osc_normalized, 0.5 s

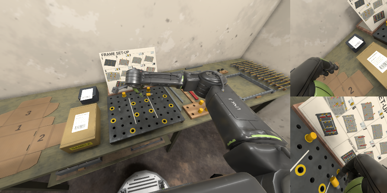R 554 -62 969, 4 -33 -94, 99 13 0, 20, tips 15 22 124, 15 71 125, 6 44 74, -10 40 66, -22 39 60. L 302 431 1178, 0 0 -100, -100 0 0, 96, tips 15 12 123, 21 -106 124, 4 -106 125, -13 -107 122, -28 -104 102. Base. Head -10 45. Camera 101 -12 1390, 70 -13 -71, -18 -98 0

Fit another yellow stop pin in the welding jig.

[0.317, -0.269, -0.175, -0.469, -0.031, -0.182, 0.55, 0.000, 0.000, 0.000, 0.000, 0.000, 0.000, 0.000, 0.000, 0.000, 0.000, 0.000, 0.000, 0.000, 0.000, 0.000, 0.000, 0.000, 0.000, 0.000, 0.000, 0.000, -1.00, 0.000, 0.000, 0.000, 0.000, 0.000, 0.000, 0.000, 0.000, 0.000, 0.000, 0.000, 0.000, 0.000, 0.000, 0.000, 0.000, 0.000, 0.000, 0.000, 0.000]
